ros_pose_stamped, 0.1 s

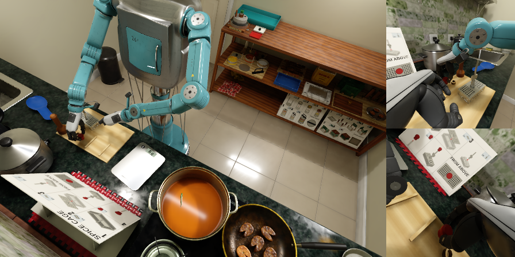R 533 -112 918, 0 0 -100, 98 19 0, 22, tips 15 27 124, 24 64 125, 6 64 125. L 401 -27 971, -27 -61 -74, -91 41 0, 12, tips 18 -28 107, 17 -66 108, 6 -44 74. Base. Camera 828 612 1841, -55 -23 -80, -49 87 9
right_pose: {position: {x: 0.5328, y: -0.1117, z: 0.9183}, orientation: {x: 0.638, y: 0.770, z: 0.000, w: 0.001}}
right_gripper: {position: 0.0222}
right_thumb: {thumb_x: 0.0154, thumb_y: 0.0268, thumb_z: 0.1241}
right_index: {index_x: 0.0238, index_y: 0.0636, index_z: 0.1255}
right_middle: {middle_x: 0.0065, middle_y: 0.0645, middle_z: 0.1254}
left_pose: {position: {x: 0.4009, y: -0.0271, z: 0.9712}, orientation: {x: 0.507, y: -0.783, z: 0.197, w: 0.301}}
left_gripper: {position: 0.0121}
left_thumb: {thumb_x: 0.0176, thumb_y: -0.0278, thumb_z: 0.1069}
left_index: {index_x: 0.0173, index_y: -0.0662, index_z: 0.1078}
left_middle: {middle_x: 0.0062, middle_y: -0.0436, middle_z: 0.0741}
base: {forward: 0.0000, left: 0.0000, turn_left: 0.000}

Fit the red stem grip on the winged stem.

right_pose: {position: {x: 0.5137, y: -0.1232, z: 0.9548}, orientation: {x: 0.633, y: 0.774, z: 0.000, w: 0.001}}
right_gripper: {position: 0.0078}
right_thumb: {thumb_x: 0.0169, thumb_y: 0.0444, thumb_z: 0.1193}
right_index: {index_x: 0.0218, index_y: 0.0532, index_z: 0.1225}
right_middle: {middle_x: 0.0061, middle_y: 0.0545, middle_z: 0.1217}
left_pose: {position: {x: 0.4008, y: -0.0271, z: 0.9712}, orientation: {x: 0.507, y: -0.784, z: 0.197, w: 0.301}}
left_gripper: {position: 0.0123}
left_thumb: {thumb_x: 0.0174, thumb_y: -0.0280, thumb_z: 0.1064}
left_index: {index_x: 0.0170, index_y: -0.0661, index_z: 0.1080}
left_middle: {middle_x: 0.0062, middle_y: -0.0437, middle_z: 0.0745}
